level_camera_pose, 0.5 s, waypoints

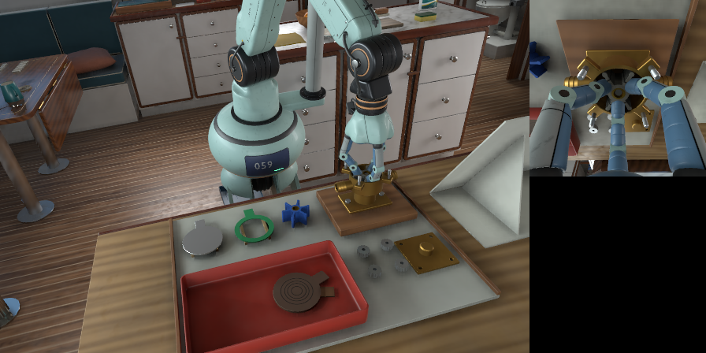R 181 483 695, 1 100 0, 96 -1 -28, 19, tips 0 -17 146, 16 9 146, -15 9 145. Base. Camera 593, -5 56 82, 100 8 0
R545621424501600500596499472019t500500500i500500500m500500500 B500500500

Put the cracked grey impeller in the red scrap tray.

R545609424501600500596499472004t500511495i484491492m515492493
